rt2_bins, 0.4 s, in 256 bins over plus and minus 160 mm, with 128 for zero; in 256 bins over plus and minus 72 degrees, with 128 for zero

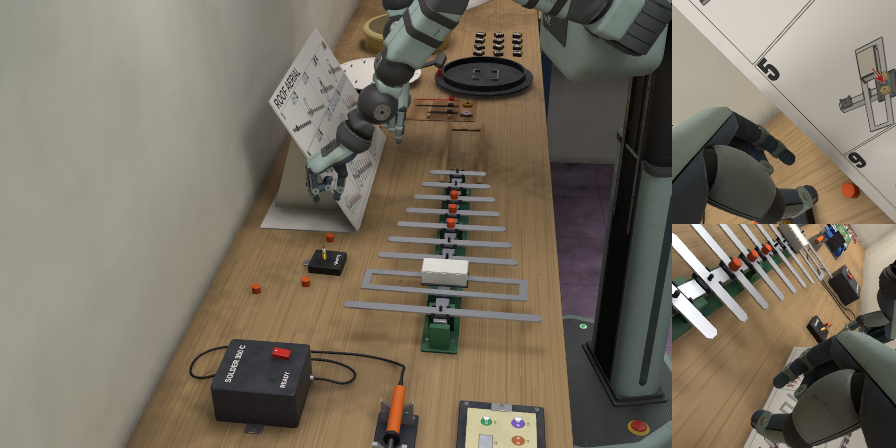R 425 -18 917, 0 0 -100, 29 96 0, 14, tips 12 21 104, 13 58 105, 6 37 62, -8 34 55. L 589 179 897, 0 0 -100, -100 0 0, 14, tips 13 -21 104, 13 -58 105, 5 -37 62, -8 -34 56. Base. Camera 648 1535 1638, -5 -86 -51, -100 8 -5

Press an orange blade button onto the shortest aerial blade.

0 104 48 118 128 128 122 212 128 128 128 128 128 128 128 128 128 128 128 128 128 128 127 128 128 128 212 128 128 128 128 128 128 128 128 128 128 128 128 128 128 128
